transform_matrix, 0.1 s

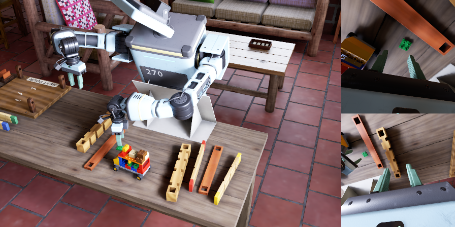R 383 -338 311, 1 -2 -100, -8 -100 1, 42. L 431 -93 76, 0 -1 -100, -94 -33 0, 51. Base. Camera 1618 722 1244, -74 -34 -58, -40 92 -2
right matrix: 0.997 -0.080 0.010 0.383 -0.080 -0.997 -0.016 -0.338 0.011 0.015 -1.000 0.311; gripper: 0.042
left matrix: 0.334 -0.943 0.000 0.431 -0.943 -0.334 -0.006 -0.093 0.005 0.002 -1.000 0.076; gripper: 0.051
base: 0.000 0.000 0.000

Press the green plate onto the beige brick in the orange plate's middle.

left matrix: 0.182 -0.983 -0.001 0.421 -0.983 -0.182 -0.006 -0.102 0.005 0.002 -1.000 0.056
